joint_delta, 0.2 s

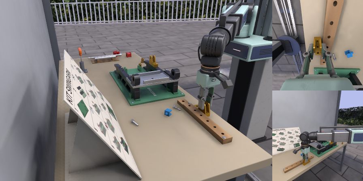R joints -40 85 94 94 0 -85 -54, 542 417 848, 0 0 -100, 100 8 0, 24. Torso joints 642. Base. Camera 1010 989 1237, -28 -86 -43, -95 32 -3

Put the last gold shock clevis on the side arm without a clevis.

R500514499499500486500477 B500500500
